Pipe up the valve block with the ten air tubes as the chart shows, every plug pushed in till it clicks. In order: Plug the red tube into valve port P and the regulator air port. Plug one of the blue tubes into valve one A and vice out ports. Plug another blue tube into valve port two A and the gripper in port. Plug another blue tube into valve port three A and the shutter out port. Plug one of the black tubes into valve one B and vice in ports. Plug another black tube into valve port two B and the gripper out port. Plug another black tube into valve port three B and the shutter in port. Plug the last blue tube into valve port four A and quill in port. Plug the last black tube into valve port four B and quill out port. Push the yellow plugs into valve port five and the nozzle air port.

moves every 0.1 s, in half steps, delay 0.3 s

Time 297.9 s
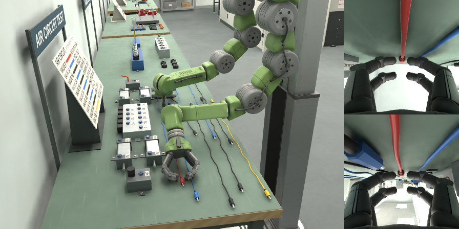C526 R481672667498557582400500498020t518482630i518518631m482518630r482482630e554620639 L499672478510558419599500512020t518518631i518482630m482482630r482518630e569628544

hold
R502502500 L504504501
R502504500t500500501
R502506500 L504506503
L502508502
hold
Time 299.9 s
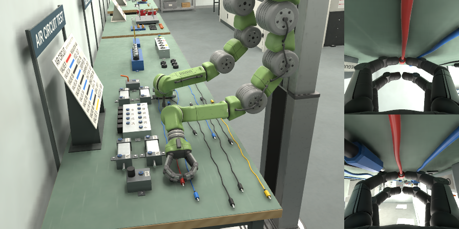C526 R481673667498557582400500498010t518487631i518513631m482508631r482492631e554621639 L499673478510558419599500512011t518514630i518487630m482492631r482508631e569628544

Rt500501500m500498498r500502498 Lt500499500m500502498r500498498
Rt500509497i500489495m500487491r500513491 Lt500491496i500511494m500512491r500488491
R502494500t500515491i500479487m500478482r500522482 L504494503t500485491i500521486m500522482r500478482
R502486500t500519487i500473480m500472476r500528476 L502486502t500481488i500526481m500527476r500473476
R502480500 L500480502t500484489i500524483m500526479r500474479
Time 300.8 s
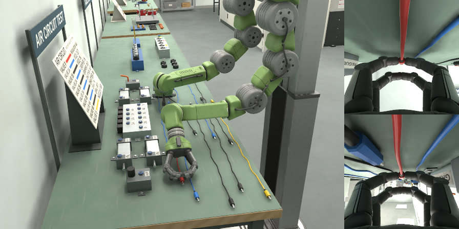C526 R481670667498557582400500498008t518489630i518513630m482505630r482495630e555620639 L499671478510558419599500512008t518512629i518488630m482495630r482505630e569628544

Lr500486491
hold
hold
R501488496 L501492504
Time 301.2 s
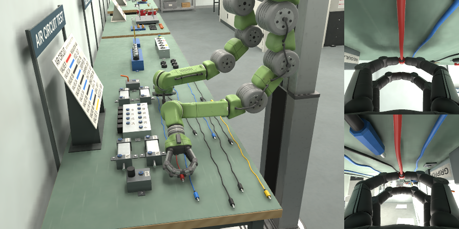C526 R481668667498557582400500498007t518489630i518513630m482505630r482495630e555620639 L500668478510558419599500512008t519512630i518488630m482495631r482505631e569628544

R500474490496500501500 L501482506502500500500
R496454479482500501500 L495464503511498504500
R489436470467500500500 L492448501523494508500
R485424461458500498500 L488436498532490514500t500491495i501514492m500515490r500484490
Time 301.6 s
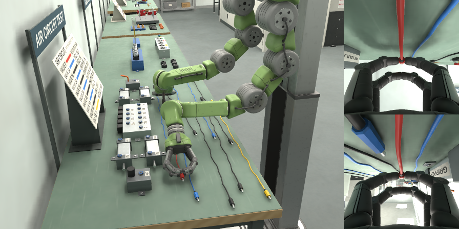C526 R481667666498557582400500498007t518489630i518513630m482505630r482495630e555619639 L499667479510558419599500512008t519512630i518488630m482495631r482505631e569628544

R482420454452500497500 L487432495536490515500
R480424445449500499500 L485434493538488513500t499490493i501517489m500518487r500482487
R479436437449502499500 L483436495540488514500t499488492i501520487m500520485r500479484
R478456421449502499500e464454495 L481444494540488515500t500486491i501522485m500523483r500477482
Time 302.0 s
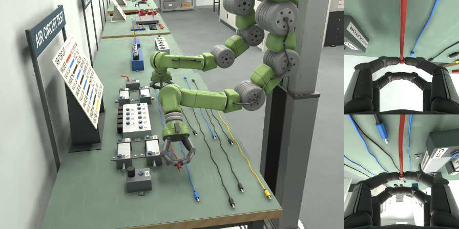C526 R479653658498576565400500497007t518489630i518512630m482505630r482495630e554614639 L497656479508572431598505517008t519511630i518488630m482495631r482505631e567624542

R477478404449500499500e467464494 L478454496540488515500t501484489i501524482m500525480r500475479e458460462
R476498390451500499500e480482496 L474470495540488515500t501483488i501527480m500527477r500473477e461464458
R477510382456500498500 L470490497540490515500i501527480
R475512380456500498500 L468502496540490515500i501527480
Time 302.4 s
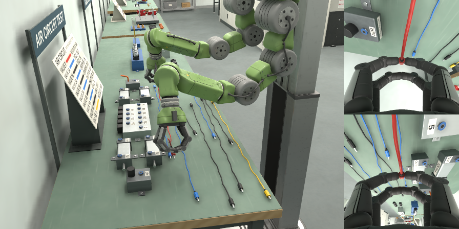C526 R474642642499594533400499498007t518489630i518512630m482505630r482495630e548603639 L493644479504589455596510527008t518511630i518488630m482495630r482505631e559616536

R477514380456500498500 L466510498540490515500i501527480
R477514382455500500500 L465510500538490515500
R478514386457500500500 L465512500538488515500
R480512397461500501500 L465512502540488515500t498483487i501526480
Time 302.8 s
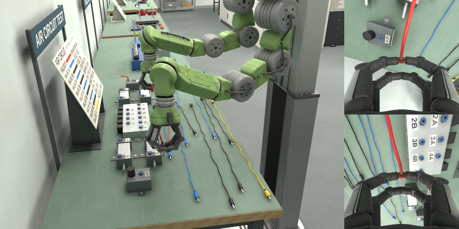C526 R469645616500600502400500498007t518489630i518512630m482505630r482495630e542599636 L485643478495598483592511538008t520511630i518488630m482495630r482505631e552608527

R483510407463500501500 L465510502539490517500i501526480
R485510414465500502500 L465512502538490517500i502526480
R485510416467500500500 L465512502538490517500t502482488i502526480
R483510416467500500500 L465512504538488517500i501526480
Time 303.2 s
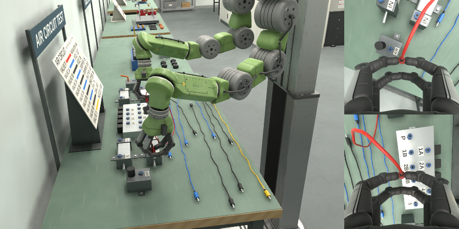C526 R464648592501596474400500497007t518489630i518512630m482505630r482495630e536600633 L477646479485598511587508548008t518512630i518488630m482495630r482505631e547602518

R485508418469500500500 L465510504536490515500i501526480
R488506433473502501500 L473508503528492511500i501526480
R492504454482502501500 L483504503519494510500t499483487i501527480
R498502479489500502500 L493502505i502527480
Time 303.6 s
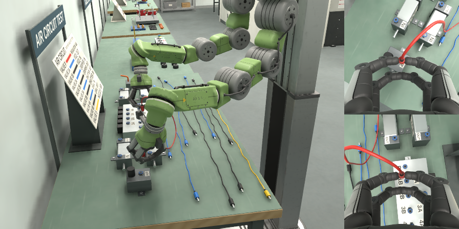C526 R461650575502589455400501497007t518489630i518512630m482505630r482495630e532602630 L469648480473590533583504556008t519512630i518488630m482495630r482505631e544599510

L501498504502498502500t499486490i502523484m500523482r500477482
L503498505t499490493i502518489m500518488r500482487
R502498502 Lt500493495i502514492m500514491r500486491
Li502513492
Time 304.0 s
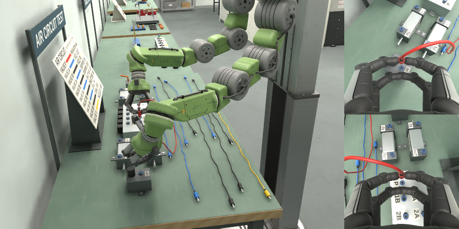C526 R459651563502582443400500497007t518489630i518512630m482505630r482495630e530603628 L464650480466582545580500560007t519511630i518488630m482495630r482505631e542597505

Li502513492
Li502513492
Li502513492
Li502513492
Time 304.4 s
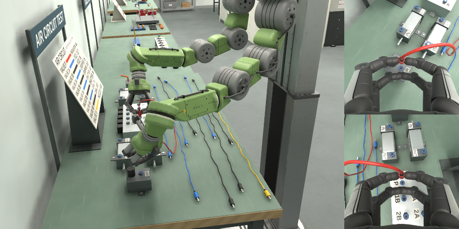C526 R459651563502582443400500497007t518489630i518512630m482505630r482495630e530603628 L465650480466582545580500560008t518512630i518488630m482495631r482505631e543597505

Li502513492
Li502513492
Li503513492
Li503513492
R503498505 L501496504i503513492
R503498505 Li503513492
Li503513492
Li503513492
Li503513492
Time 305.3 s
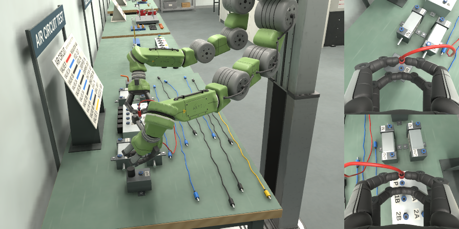C526 R459651563502582443400500497007t518489630i518512630m482505630r482495630e530603628 L465650480466582545580500560008t519512630i518488630m482495631r482505631e543597505

R501504504 L504502499i503513492
R502510511 L509510494i503513492
R501520516 L512518490i503513492
R501526518e499516506 L512526488i503513492
R501528514e497518504 L510526492i503513492e499508494
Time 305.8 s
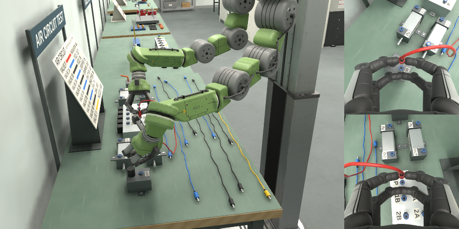C526 R459651564502582443400500497007t518489630i518512630m482505630r482495630e530603628 L465650480466582545580500560008t519512630i518488630m482495631r482505631e543597505

R501526508e498508502 L505524497i503513492e497510493
R499520504e496504499 L502518500i503513492e496502497
R502520502 L504520503i503513492
R502516502 L504518503i503513492
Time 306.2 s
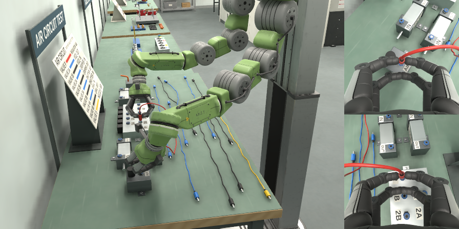C526 R459657567502582443400500497007t518489630i518512630m482505630r482495630e530606629 L467656477466582545580500560008t519512630i518488630m482495631r482505631e543599504

R504514503 L502514502i503513492
R504508503 L502506502i504513492
R504506503 L503504505t500490494i503516491m500517489r500483488
Lt500488493i503518489m500519487r500480486
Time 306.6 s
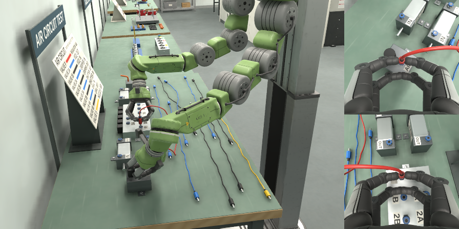C526 R458661567502582443400500497007t518489630i518512630m482505630r482495630e530608629 L467660477466582545580500560008t519512630i518488630m482495631r482505631e543600503

Lt500487491i503521486m500521484r500478483
Lt499485490i503523484m500524481r500476481
R504508503 L503506505t499483487i503526480m500527477r500473476
R502514502 L501512504i503526481r500473477
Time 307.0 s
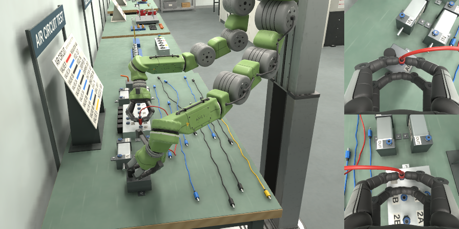C526 R458662567501582443400499497007t518489630i518513630m482505630r482495630e530608629 L467661477465582545580501560008t519512630i518488630m482495630r482505631e543600503

R502518502 L501518504t501482489i503526481
R502520500 L501518504t502482489i503526481
R504522501504500499500 L501520504496500497500i503526481
R504524503513500498500 L501522504491500492500i503526481
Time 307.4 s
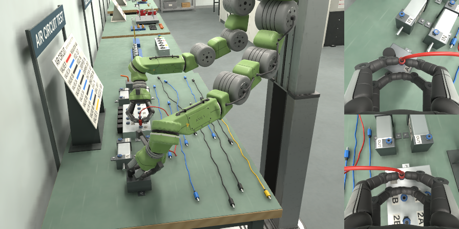C526 R458663567501582443400499497007t518489630i518513630m482505630r482495630e530608629 L467662477465582545580501560008t516512629i518488630m482495630r482505631e543600503

R502524502519500497500 L501522504488500488500t500483488i503526481
R502522502521502498500 L502520502484500485500i503527481
R504518503518502499500 L502518502488500488500i503526481
L504520503493500493500
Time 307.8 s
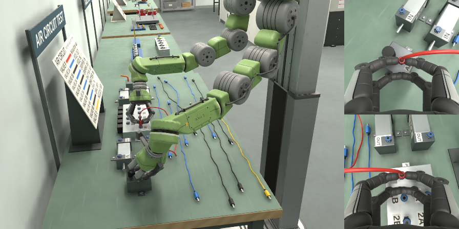C526 R458664567501584446400499497008t518489629i518513630m482505630r482495630e529608629 L467663477467585542580501560008t518511630i518488630m482495630r482505631e542601504

hold
hold
R502512502502500498500t500514492i500478486m500478484r500522484 L502512502500502498500t501486491i500521487m500521484r500478484
R502506502500500498500t500505497i500491496m500492495r500509495 L504506503500500500500t501495497i500508496m500508495r500491495
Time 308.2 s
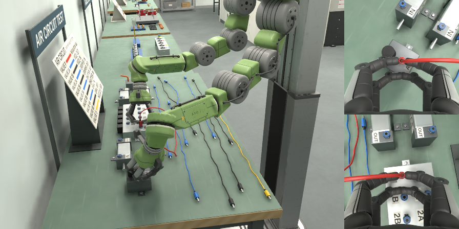C526 R458665567500588453400499498008t518489629i518513630m482505630r482495630e529606626 L467663477471589535580502561008t517512630i518488629m482495630r482505631e541601506

R502504502t500499500i500499500m500499500r500501500 L504502503t500501500i500500501m500501500r500499500
R504502503t500499500i500501500m500501500r500499500 L503500505t500502500i500499500m500499500r500501500
R504500501t500499500i500503500m500501499r500499499 L503498505t500502500i500498500m500499499r500501499
R504496503t500498500i500503500m500501499r500498499 L504494503t500502500i500497500m500499499r500502499
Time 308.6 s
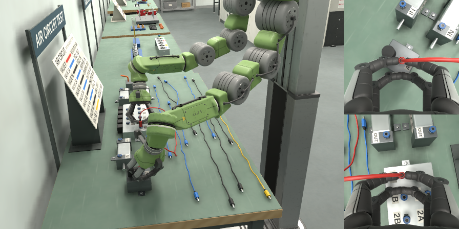C526 R458664567500588453400499498008t518489629i518512630m482505631r482495631e529606627 L467663477470589535580503561008t517512630i518488629m482495631r482505631e542602507

R502484509t500494500i500506500m500506499r500494499 L506486499t500505500i500494500m500495499r500505499
R503472517m500509500r500491500 L509474494t500504501i500495501m500491500r500509500
R505464529t501498501i500502501 L514458490498504500500t501501501i500498501r500508500e499488492
R504460543504500501500i500499501m500505500r500495500 L515444486498510502500m500494500e496484489
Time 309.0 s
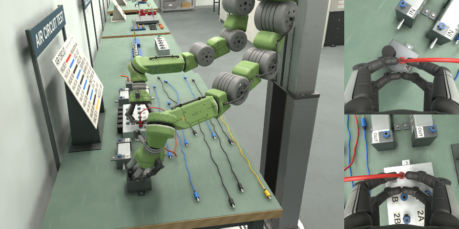C526 R458664567501589453400500498014t518485630i518515630m482507631r482492631e529606627 L467663477471589535580502561014t517515630i518486630m482493631r482508631e543602507

R505468572510500502500t500502501e508496522 L508434489491524502500r500503500
R508482601516498501500t500501500m500502500 L503430496487538504500m500498500r500502500
R508492620520498500500r500499500 L502440511485546503500
R509496626523498498500 L507456526483546503500
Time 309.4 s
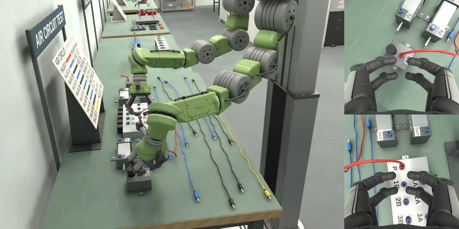C526 R459657575500589455400499498020t519482630i518518631m482516630r482484631e531604629 L469653474472589535583504556019t518518631i518482630m482484630r482516631e543600506

R511496628525498498500 L513470539483546503500
R511494628524498500500 L518480548485546503500
R511496628524498500500 L520488555485546503500
R511500626524498500500t500499500i500501500r500499500 L524494559485546505500
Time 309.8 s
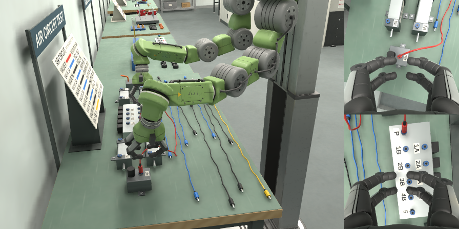C526 R460655600500595469400499497018t518483630i518517631m482517631r482483631e535604636 L470642477480593532596512525019t518517631i518483630m482483631r482518631e541594506

R511504626526498501500 L523500561485546503500
R511508628526498501500e504514523 L523504561485546503500e506506523
R511512628525498498500e502520523 L521508561485546503500e520510544
R509516626524500500500 L522516559483546503500
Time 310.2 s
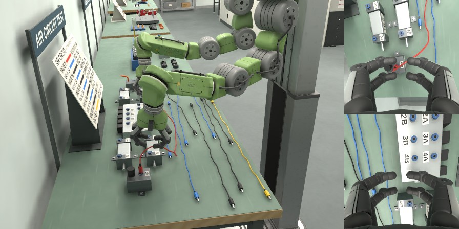C526 R462654624499598483400498495019t518483630i518517631m482517631r482483631e539604642 L474640486486595527599516494019t518517631i518483630m482483631r482518631e543597515

R509516628526500501500 L520522557485546503500
R511516626526498501500 L519528552485546503500
R511514626526498501500 L518536548485546503500
R511516626526498501500 L516542546485546503500
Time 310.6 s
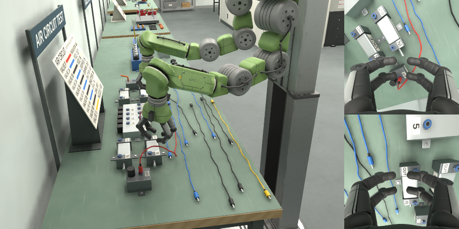C526 R463658655499600502400499494020t518482630i518518631m482517631r482482631e540607647 L479643500492598517588515455019t518517631i518483630m482483631r482518631e548601525

R510516624524498500500 L516546546485546503500
R510516620524498502500 L516548546485544505500
R510514610524498502500 L518548546485544505500
R509512593520498502500 L519546542485544503500
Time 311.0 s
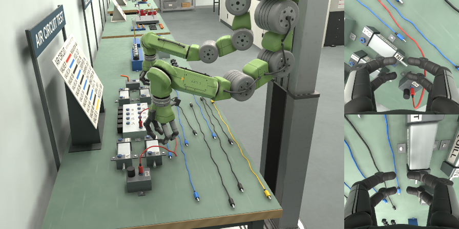C526 R465661683498598519400500492020t518482630i518518631m482517631r482482631e541611652 L482651510494599508566510426019t518517631i518483630m482483631r482518631e554610533

R507510570516498501500 L514538533487536504500
R505510550512500502500 L510526522491524502500
R502504525508500501500 L506514511496512501500
R501500506
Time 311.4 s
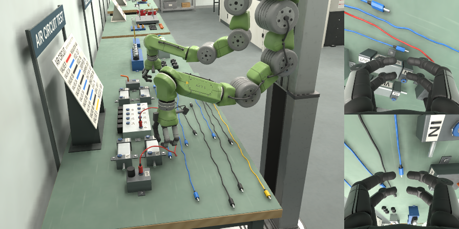C526 R467664705497594533400500491020t518482630i518518631m482517631r482482631e540614657 L485661520492600499539502408019t518517631i518483630m482483631r482518631e561620540

hold
R502498498 L502498498
hold
hold
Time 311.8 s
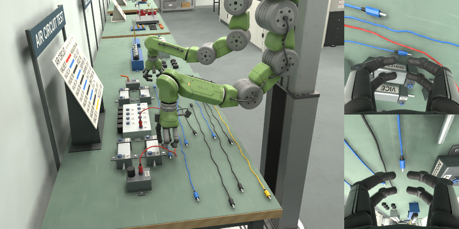C526 R467665710497593537400500491020t518482630i518518631m482517631r482482631e540615658 L486664522491600496531499405019t518517631i518483630m482483631r482518631e564622542

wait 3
R501498496 L502500498
L503500496
hold
hold
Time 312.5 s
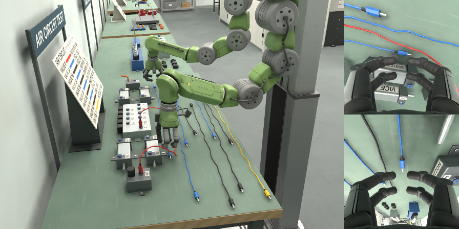C526 R467665710497593537400500491020t518482630i518518631m482517631r482482631e540615658 L486664522491600497531500405019t518517631i518483630m482483631r482518631e564622542

hold
L508508501t500495500i500505500m500505500r500495500
L514516503
L514528503t500495500i500505500m500505500r500495500
L510538500t500497500i500504500m500504500r500495500
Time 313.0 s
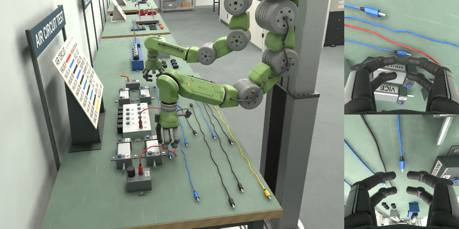C526 R467665710497593537400500491020t518482630i518518631m482517631r482482631e540615658 L486664522491600497531500405019t518517631i518483630m482483631r482518631e564622541

L506542499t500500499i500503498m500503498r500497498
L502538498t500495496i500510494m500511494r500489494
L502530500t500501500i500501500m500501500r500499500
L502520500t500497499i500506498m500505498r500494498
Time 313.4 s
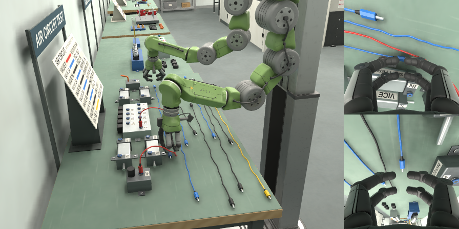C526 R467665710497593537400500491020t518482630i518518631m482517631r482482631e540615658 L488670522491600497531500405007t518511631i518488631m482488631r482512631e567625542

Lt500501502i500496503m500497502r500503502
L504502499m500497502
L510500502t500501502r500503502
L520502502t500501502
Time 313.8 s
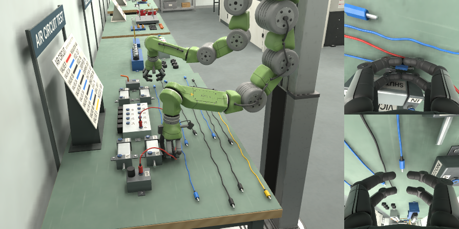C526 R467665710497593537400500491020t518482630i518518631m482517631r482482631e540615658 L488676522491600497531500405001t518510629i518493628m482493629r482507629e568626542

L532502504
L542502504
L548502505t500502502
L548502505t500502503
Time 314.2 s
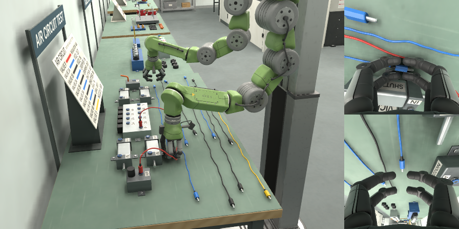C526 R467665710497593537400500491020t518482630i518518631m482517631r482482631e540615658 L490677522491599497531500405003t518509629i518490630m482490630r482509630e570627543

L538502503
L526504501t500502502
L516504499
L508502499t500503502
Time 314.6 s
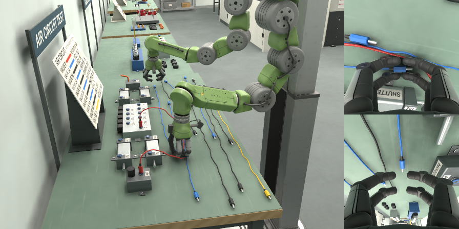C526 R467665710497593537400500491020t518482630i518518631m482517631r482482631e540615658 L497677523490599497531500405003t518509630i518490630m482490630r482510631e578628545

L504492499
L502478498t500504502r500501500
L498460498500496502500
L494452497500488502500t500501499i500497500m500497500r500503500
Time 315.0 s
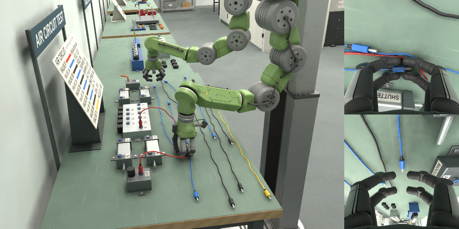C526 R467665710497593537400500491020t518482630i518518631m482517631r482482631e540615658 L501676524491599497531500405003t518509631i518490630m482490630r482510631e581628545

L491460496495474503500t500501498r500503500
L491476496493460505500e492498501
L491486496491454506500t500503499i500496500m500496500r500504500e496500501
L492488497491452506500t500502500i500497500m500497500r500503500e494498501
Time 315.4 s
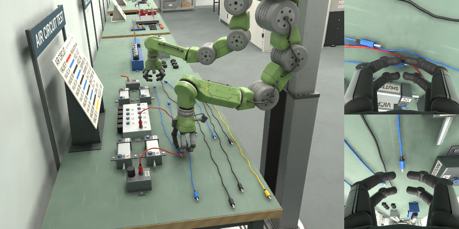C526 R467665710497593537400500491020t518482630i518518631m482517631r482482631e540615658 L501669523490599496535500406008t518513632i518489630m482489631r482511631e580626545

L494488497491454506500t500504500i500495500m500495500r500505500e494494501
L497490495491454506500r500503500e494496501
L501496496493454507500e494498501
L505500495493454505500
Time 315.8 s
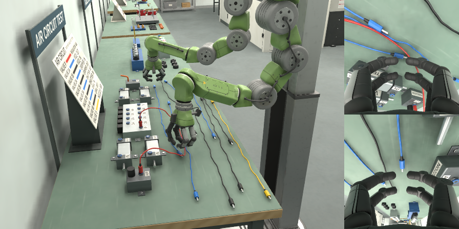C526 R467665710497593537400500491020t518482630i518518631m482517631r482482631e540615658 L498665522489598486563496422014t518515630i518485630m482485630r482515631e578625545

L507502495491454504500
L509502498491452506500
L511502498491454506500
L509500498491454506500
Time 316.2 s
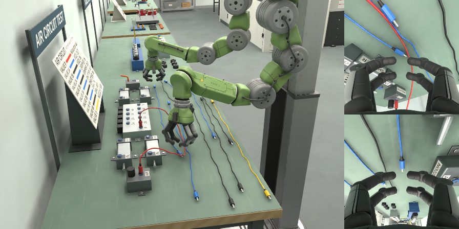C526 R467665710497593537400500491020t518482630i518518631m482517631r482482631e540615658 L498664521492597477586495449020t518518630i518482630m482482631r482518631e577624546

L508502499491454506500
L508502499493456507500
L508502499493464505500
L506502499495474503500
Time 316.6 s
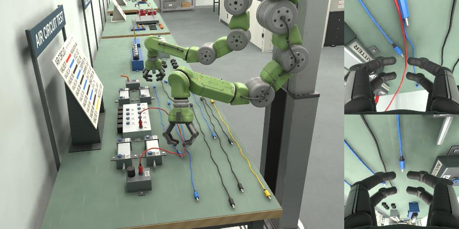C526 R467665710497593537400500491020t518482630i518518631m482517631r482482631e540615658 L500665521497595468598497482020t518518630i518482630m482482631r482518631e577623546

hold
L502498500500496500500
hold
hold
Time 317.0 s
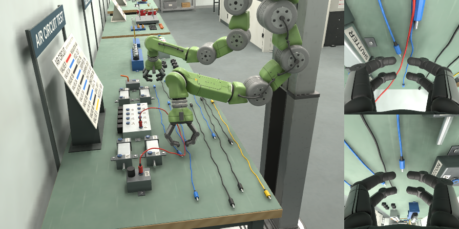C526 R467665710497593537400500491020t518482630i518518631m482517631r482482631e540615658 L501665521504593463600500510020t518518630i518482630m482482631r482518631e575622547

L502500498
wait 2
L500498498502510498500
L498498498507522497500
L496498497509536494500
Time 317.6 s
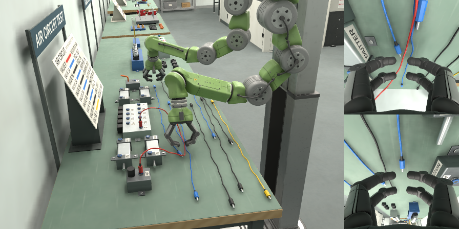C526 R467665710497593537400500491020t518482630i518518631m482517631r482482631e540615658 L501665521504593463599500511020t518518630i518482630m482482631r482518631e574621547

R502498498500498500500 L494496499512546492500
L494496499514550492500
R500498498 L494498499514550492500
R500498498500498502500 L494498501514550492500
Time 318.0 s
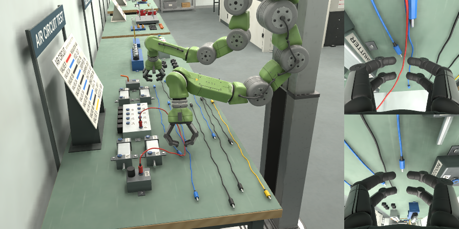C526 R467665710497593537400500491020t518482630i518518631m482517631r482482631e540615658 L500665520501594467600496491020t518518630i518482630m482482631r482518631e575622546

L494496501514550492500
R503498496500498500500e500498500 L494496501514548492500e487506494
Re498506500 L496498501514548492500e491504496
R500498498502498500500 L495498503514550492500
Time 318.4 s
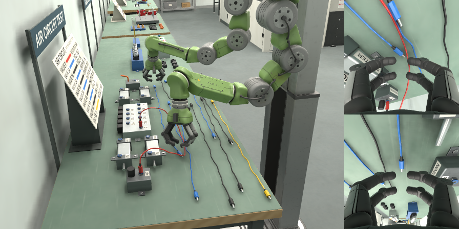C526 R466665710496593537401500490020t518482630i518518631m482517631r482482631e540615658 L499665521496597476591494459020t518518630i518482630m482482631r482518631e575622546

L495498503514550490500
L493498503514550492500
R502500498500498500500 L495498503514548492500
L498498502509538494500
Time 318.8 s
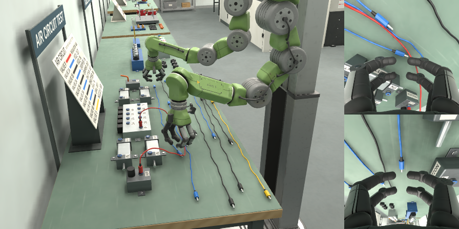C526 R466665709495593537401500488020t518482630i518518631m482517631r482482631e540616658 L497664522496599490566495425020t518518630i518482630m482482631r482518631e573623544

L500498502507526495500
L502498502505514497500
hold
L502500498
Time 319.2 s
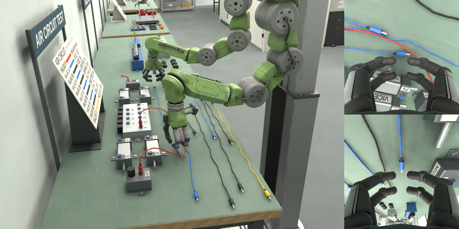C526 R466665709495593537401500487020t518482630i518518631m482517631r482482631e541616657 L496664523499600499538499408020t518518630i518482630m482482631r482518631e569621542

hold
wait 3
L502498498498492502500
L502498498495482503500
L502498498491468504500
